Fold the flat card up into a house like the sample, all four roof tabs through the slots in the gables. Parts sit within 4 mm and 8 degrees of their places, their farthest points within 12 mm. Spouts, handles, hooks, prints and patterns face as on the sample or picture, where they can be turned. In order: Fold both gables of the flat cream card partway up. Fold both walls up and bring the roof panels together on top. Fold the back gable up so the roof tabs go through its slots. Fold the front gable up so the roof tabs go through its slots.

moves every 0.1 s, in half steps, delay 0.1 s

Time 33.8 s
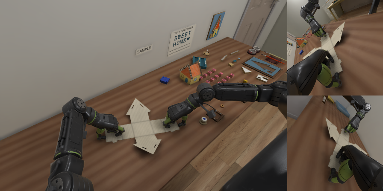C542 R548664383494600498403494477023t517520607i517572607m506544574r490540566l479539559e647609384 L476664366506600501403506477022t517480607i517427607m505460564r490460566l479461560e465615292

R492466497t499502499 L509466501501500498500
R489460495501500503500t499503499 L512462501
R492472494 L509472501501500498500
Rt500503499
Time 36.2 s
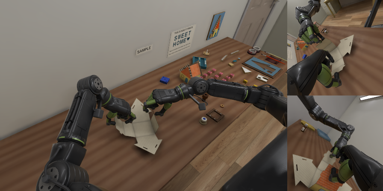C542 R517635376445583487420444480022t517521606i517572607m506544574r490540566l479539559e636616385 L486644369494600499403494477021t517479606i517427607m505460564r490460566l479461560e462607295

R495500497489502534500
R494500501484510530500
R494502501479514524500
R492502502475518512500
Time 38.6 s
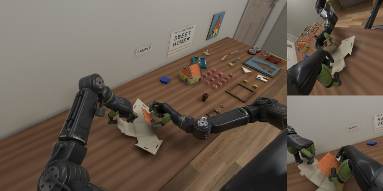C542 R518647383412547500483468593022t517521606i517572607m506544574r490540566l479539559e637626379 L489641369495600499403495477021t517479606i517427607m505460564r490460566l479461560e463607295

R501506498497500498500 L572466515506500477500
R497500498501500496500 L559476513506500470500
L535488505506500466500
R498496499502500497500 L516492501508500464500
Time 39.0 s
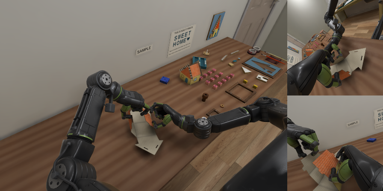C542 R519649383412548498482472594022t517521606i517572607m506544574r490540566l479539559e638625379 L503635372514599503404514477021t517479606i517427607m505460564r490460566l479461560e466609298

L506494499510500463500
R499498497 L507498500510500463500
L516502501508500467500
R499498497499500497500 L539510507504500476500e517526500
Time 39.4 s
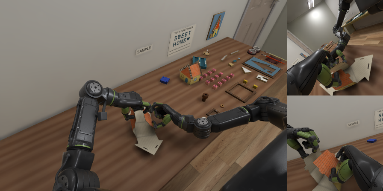C542 R519649383413549498482471594022t517521606i517572607m506544574r490540566l479539559e638625379 L506635373540591510411541479020t517479606i517427607m505460564r490460566l479461560e468616296

L551520510
R498498499501500498500 L542518506498500511500
R500498500501500498500 L522512503495500528500
L509508501492500536500
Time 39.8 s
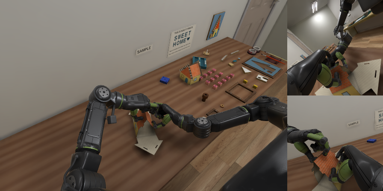C542 R519649383414551498481472594022t517521606i517572607m506544574r490540566l479539559e637624379 L515638375541591509412542479020t517479606i517427607m505460564r490460566l479461560e471620297

R499498497 L506506499492500536500
L502506497494500534500
L499506497492500533500
L499504497493500529500
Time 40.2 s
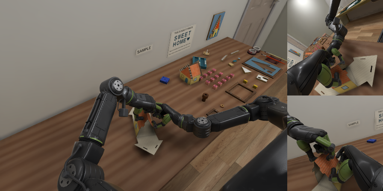C542 R519649383414551498481472594022t517521606i517572607m506544574r490540566l479539559e637624379 L515641375515599503404515477020t517479606i517427607m505460564r490460566l479461560e470614300

Rt500499501 L499502497496500524500
L498500499498500513500
hold
hold
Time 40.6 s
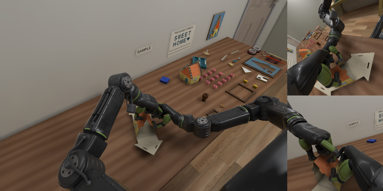C542 R519649383414551498481472594022t517521607i517572607m506544574r490540566l479539559e637624379 L514641375501600500403501477020t517479606i517427607m505460564r490460566l479461560e470610303

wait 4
R499498497t499500500
hold
hold
R509496504503492492500 L501498496500502500500
R520496509506486485500t501501499 L502498494500504500500
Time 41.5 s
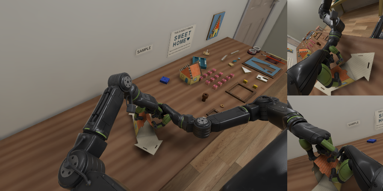C542 R519649383414552497480472594022t516521607i517572607m506544574r490540566l479539559e637624379 L514641375501600500403501477020t517479606i517427607m505460564r490460566l479461560e470610303

R527494514508480481500e529438525 L500498493500504500500
R527492514510476478500t501500500e524416533 L499500494500504500500
R523492513513474477500e510400538 L499500494500504500500
R517494514515474481500e496402534
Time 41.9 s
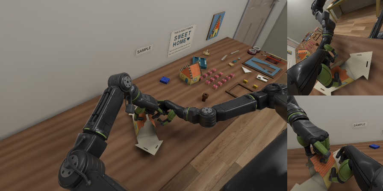C542 R525649386424564488461470587022t517521606i517572607m506544574r490540566l479539559e642611385 L514642374501600500402501480020t517479606i517427607m505460564r490460566l479461560e470610303

R506494523520474485500e495430521 L499502497
R496494531522474489500e491452513 L499502497
R487498540523476491500e481460514 L499502497
R480496547526476494500e477466513 L499502497
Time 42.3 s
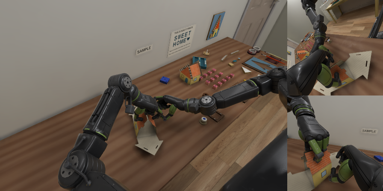C542 R526648392434574485442463572022t517521606i517572607m506544574r490540566l479539559e642595390 L514642374501600500402501481020t517479606i517427607m505460564r490460566l479461560e470610303

R477496552526474494500e471476511 L499504497
R476496554525474495500e476492508
R476496549523474494500e478512504 L499502497m500500501
R476496542523474491500 L499502497
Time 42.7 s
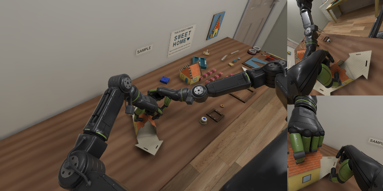C542 R521648404440579487428454551022t517521606i517572607m506544574r490540566l479539559e636590392 L514643374501600500402501481020t517479606i517427607m505460564r490460566l479461560e471611303

R473498537523474491500 L499502497
R468498534520474492500 L499502497
R465500530518474491500 L499504497500500500500
R463502526518474491500
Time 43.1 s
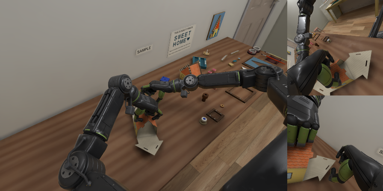C542 R515649412449585489416453527022t517521606i517572607m506544574r490540566l479539559e630596393 L514643374501600500402501481021t517479606i517427607m505460564r490460566l479461560e470611303

R465504520518474491500
R470508516519474493500
R475516512521478495500
R477528506519480493500
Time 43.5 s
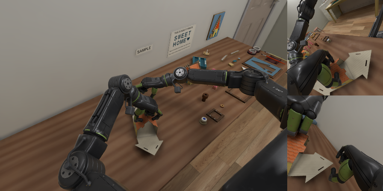C542 R508651417456589491410456503022t517521606i517572607m506544574r490540566l479539559e618602393 L514644374501600500402501481020t517479606i517427607m505460564r490460566l479461560e471611303

R472528495514480493500
R471524483509480494500
R474506470501482496500
R483488464492486497500e474492499
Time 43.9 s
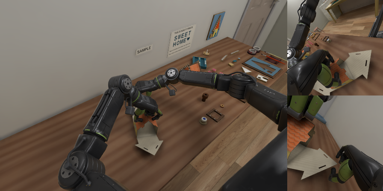C542 R502657416461592493409461485022t517521606i517572607m506544574r490540566l479539559e608606391 L514644374501600500402501481020t517479606i517427607m505460564r490460566l479461560e471611303

R495466468484488502500e489486502
R504454473479492505500
R505452475477494506500
R506458473476492503500
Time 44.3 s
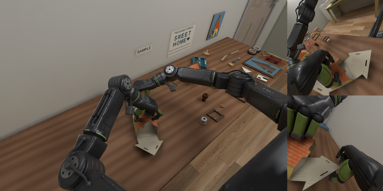C542 R501650409461589479411457483022t517521607i517572607m506544574r490540566l479539559e605604391 L514644374501600500402501481020t517479606i517427607m505460564r490460566l479461560e471611303

R506462470476492503500
R506466466476494503500e505514496
R509472462476494503500
R507476461476494503500
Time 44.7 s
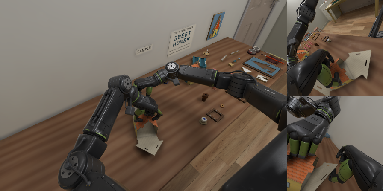C542 R503642401460583461413452487022t517521607i517572607m506544574r490540566l479539559e607605391 L514644374501600500402501481020t517479606i517427607m505460564r490460566l479461560e471611303

R506480463477496501500e507522493
R505486467480496501500
R503492481t500500499
R501494491497500501500t499500499
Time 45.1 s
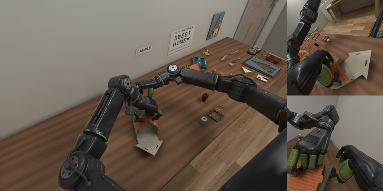C542 R504638394461575447414449492022t517521607i517572607m506544574r490540566l479539559e608609390 L514644374501600500402501481020t517479606i517427607m505460564r490460566l479461560e471611303

Rt499500500
hold
hold
R501498496t501500500
R501498491
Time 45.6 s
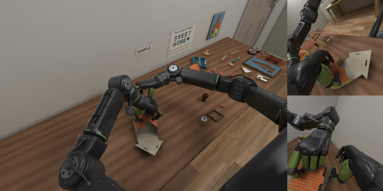C542 R504638393460575447414449492022t516521606i517572607m506544574r490540566l479539559e609609390 L514644374501600500402501481020t517479606i517427607m505460564r490460566l479461560e471611303

R502498489
R503498488
R503498488
R502496489
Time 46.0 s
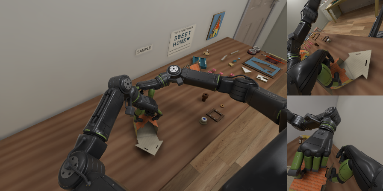C542 R505638391460575447414449492022t517521606i517572607m506544574r490540566l479539559e610609390 L514644374501600500402501481020t517479606i517427607m505460565r490460566l479461560e471611303

R501496491
R501498496
hold
hold
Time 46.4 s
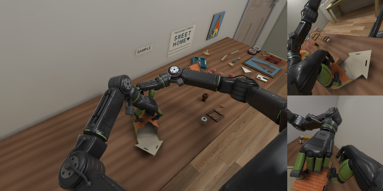C542 R505638391460575447414449492022t517521606i517572607m506544574r490540566l479539559e611609390 L514644374501600500402501481020t517479606i517427607m505460565r490460566l479461560e471611303

L498498499
L497498498
R501498496 L497498498
R501498491 Lm500500499
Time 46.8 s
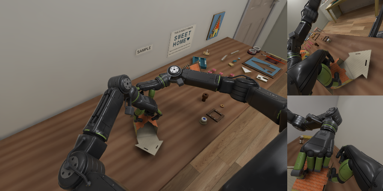C542 R505638390460575447414449492022t517521606i517572607m506544574r490540566l479539559e611609390 L513644374501600500402501481020t517479606i517427607m505460564r490460566l479461560e470611303

hold
Lm500501498
hold
hold
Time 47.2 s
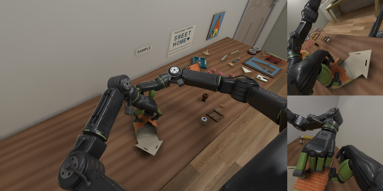C542 R505638390460575447414449492022t517521606i517572607m506544574r490540566l479539559e612609390 L513644374501600500402501481020t517479606i517427607m505460563r490460566l479461560e470611303

R501496498 L499498497m500500501
R503494499 L498496499m500499503
R502494501 Lm500499504
L499498497501500503500m500499504
Lm500499502
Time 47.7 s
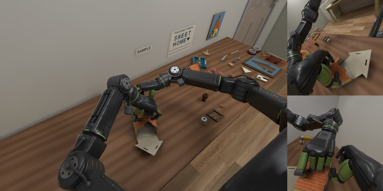C542 R505637390460575447414449492022t517521606i517572607m506544574r490540566l479539559e612609390 L513643374501600500402501481020t517479606i517427607m505460565r490460566l479461560e470611303

L499500497500500500500m500499500
Lm500500497
L499498497m500501496
Lm500502495
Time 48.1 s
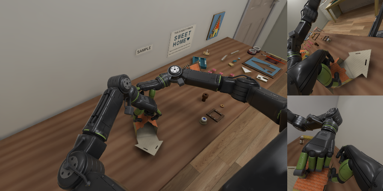C542 R505637390460575447414449492022t517521606i517572607m506544574r490540566l479539559e612609390 L513643374500600500402500481021t517479606i517427607m505459565r490460566l479461560e470611303

Lm500503496
Lm500501500
R501496498 Lm500499503
L500500500
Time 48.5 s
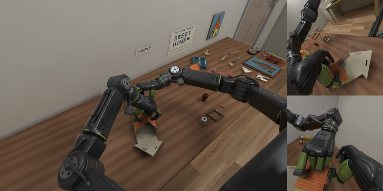C542 R505637390460575447414449492022t517521606i517572607m506544574r490540566l479539559e612609390 L513643374500600500402500481020t517479606i517427607m505461560r490460566l479461560e470611303

Lm500498503
Lm500499503
Lm500499504
hold
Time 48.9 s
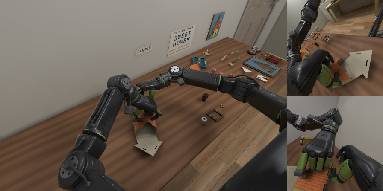C542 R505637390460575447414449492022t517521606i517572607m506544574r490540566l479539559e612609390 L513643374500600500402500481021t517479606i517427607m505459564r490460566l479461560e470611303

Lm500500501
Lm500501499
Lm500502496
Lm500503495
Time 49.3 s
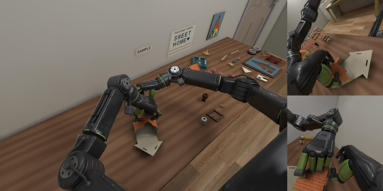C542 R505637390460575447414449492022t517521606i517572607m506544574r490540566l479539559e612609390 L513643374500600500402500481021t517479606i517427607m505459566r490460566l479461560e470611303

Lm500502495
hold
Lm500499501
L499498497m500498503
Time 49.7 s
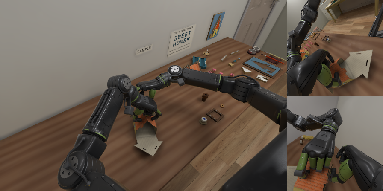C542 R505637390460575447414449492022t517521606i517572607m506544574r490540566l479539559e612609390 L513644374500600500402500481019t517479606i517427607m505462560r490460566l479461560e470611303

R501498498 Lm500498503
L498498496m500499503
R501498496 Lm500499504
R500498493 Lm500499504
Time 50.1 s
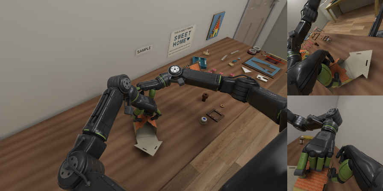C542 R505637390460575447414449492022t517521606i517572607m506544574r490540566l479539559e612609390 L513643374500600500402500481020t517479606i517427607m505460563r490460566l479461560e470611303

R502498494
Lm500500501
Lm500501499
Lm500502497
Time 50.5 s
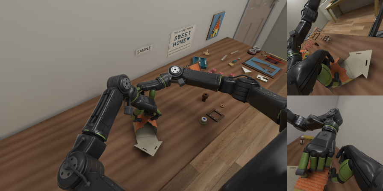C542 R505637390460575447414449492022t517521606i517572607m506544574r490540566l479539559e613609390 L513643374500600500402500481021t517479606i517427607m505459566r490460566l479461560e470611303

Lm500502495
Lm500501495
hold
Lm500499500
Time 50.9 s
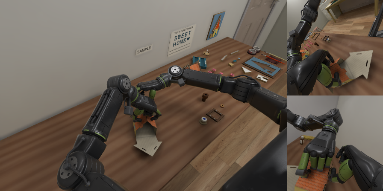C542 R505637390460575447414449492022t517521606i517572607m506544574r490540566l479539559e612609390 L512643374500600500402500481020t517479606i517427607m505461561r490460566l479461560e470611303

Lm500499503
R501498496
R501498491 Lm500500503
R501498491 Lm500499503
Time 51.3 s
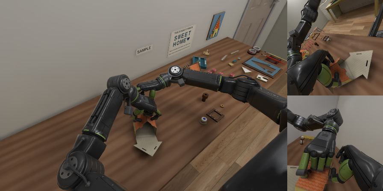C542 R505637389460575447414449492022t517521606i517572607m506544574r490540566l479539559e613609390 L512643374500600500402500481020t517479606i517427607m505460563r490460566l479461560e470611303

R501496491 Lm500499504
R501496491
hold
Lm500500501
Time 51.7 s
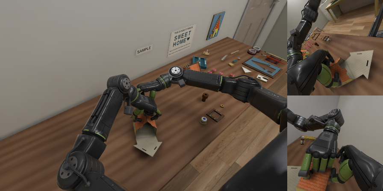C542 R506637388460575447414449492022t516521606i517572607m506544574r490540566l479539559e613609390 L513643374500600500402500481021t517479606i517427607m505459565r490460566l479461560e470611303

Lm500501499
Rt501500501 Lm500502497
R500498500 L498486492499500497500m500502496
R502496504 L496462481502500494500m500501496
R507488507504502498500 L499458463502500487500m500499500
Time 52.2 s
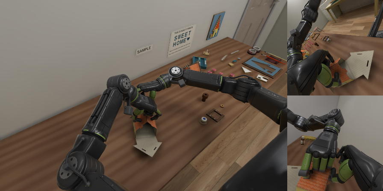C542 R506637388460575447414449492022t517521607i517572607m506544574r490540566l479539559e613609390 L512642373501600500402501481020t517479606i517427607m505461563r490460566l479461560e470611302

R513482506507502493500 L499474444500498483500m500499502
R515478503512502486500t500500499 L501496438496496481500
R514476500518502481500 L502514441492496483500
R509480494522502479500 L504528437491496482500
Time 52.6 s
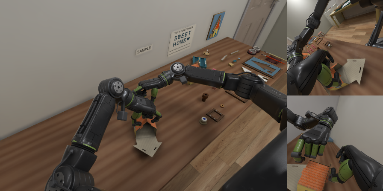C542 R508634389464579451411454491022t517521607i517572607m506544574r490540566l479539559e616605392 L512637363512599500403512479020t517479606i517427607m505460563r490460566l479461560e465614293

R503488485520502477500 L504534433491494482500
R495494472519502479500e486446510 L507542430491494482500
R485498461517502482500e478450507 L507544432492496483500
R478504465511502488500e469468503 L512546443495498487500
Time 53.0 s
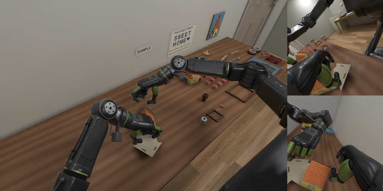C542 R509632387478591464405471487022t517521606i517572607m506544574r490540566l479539559e615593394 L514645348525597494406523474020t517479606i517427607m505460563r490460566l479461560e462622278

R474510478 L520548456
R480516491 L527542477
R489518498 L530532499
R496514499502500501500 L530520513
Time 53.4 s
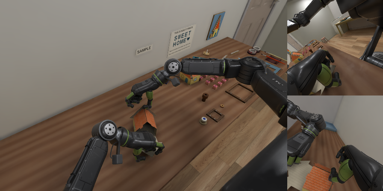C542 R504635382483593469404478486022t517521606i517572607m506544574r490540566l479539559e610589395 L518655339531595492408528473020t517479606i517427607m505460563r490460566l479461560e463628268

R500510500 L527510521
L518504517
Rt499500501 L507500507
L502498501
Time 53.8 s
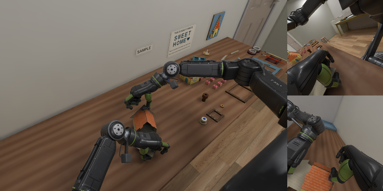C542 R503637382482594470404477486021t517522605i517572607m506544574r490540566l479539559e609591394 L523659342531595492408528473020t517479606i517427607m505460563r490460566l479461560e466630272

hold
hold
L499484504506498499500
R501502498t498499501 L497460512517494497500
L494446520522490496500e487486491
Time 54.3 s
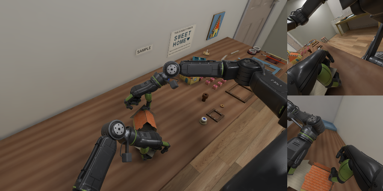C542 R503637382482594470404477486021t517522606i517572607m506544574r490540566l479539559e609591394 L523657343531595494408528473020t517479606i517427607m505460563r490460566l479461560e466630273

L495446525521488495500
L495450535522488493500
Rt499499501 L495452543521488490500
L494456549518486488500
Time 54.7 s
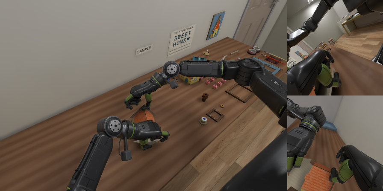C542 R503637382482594470404477486022t516521606i517572607m506544574r490540566l479539559e609591394 L522646350535593512412537471020t517479606i517427607m505460563r490460566l479461560e464628271

L493462553515486488500
Rt499499501 L494472549511490491500
L495484540506494495500
L495490533502496497500
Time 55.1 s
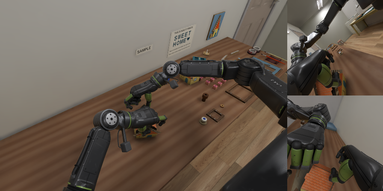C542 R503637382482594470404477486022t516521606i517572607m506544574r490540566l479539559e609591394 L521638362540588526418547468020t517479606i517427607m505460563r490460566l479461560e466629275

L495494525
L497496519
L500498514
L499498509
